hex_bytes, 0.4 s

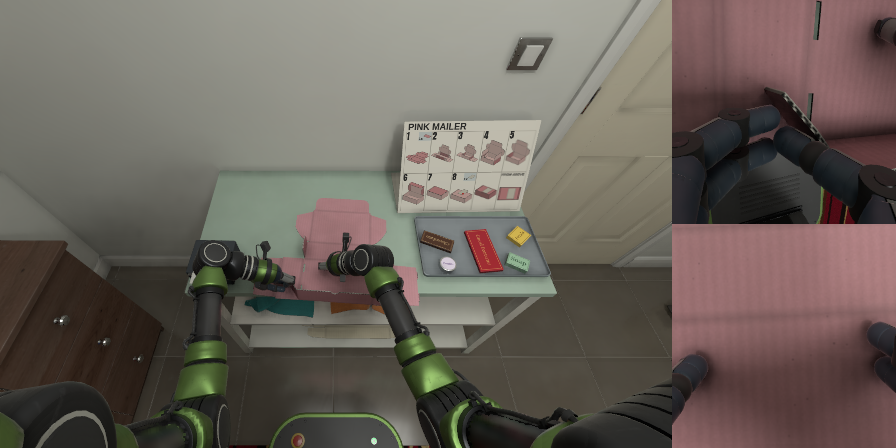R 24 871 460, 4 92 39, 100 -3 -3, 103, tips 0 -58 145, 12 59 147, -12 65 145. L -141 845 393, 35 92 15, 93 -34 -11, 0, tips 0 2 141, 12 -11 147, -12 -11 146. Base. Head 0 54. Camera 891, 0 81 58, 100 0 0

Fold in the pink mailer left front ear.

803803805800800800311800800800800800800800800800721AC68D1800800800EBC80082D8158008008008008008008037FC7FC800800
